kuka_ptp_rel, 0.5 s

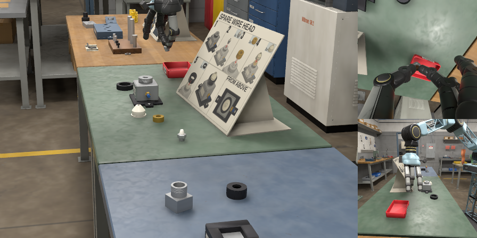R joints -6 55 23 60 -17 63 -64, 906 274 1020, 6 9 -99, 0 100 9, 4, tips 0 -15 176, 30 94 176, 0 12 178, -30 94 177. Torso joints 534. Camera -142 -1503 1436, 50 80 -32, 85 -52 1

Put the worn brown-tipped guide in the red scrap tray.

PTP_REL {A1 -7.33, A2 9.72, A3 -5.74, A4 -15.24, A5 0.90, A6 2.94, A7 18.18}
GRIP(0.0)
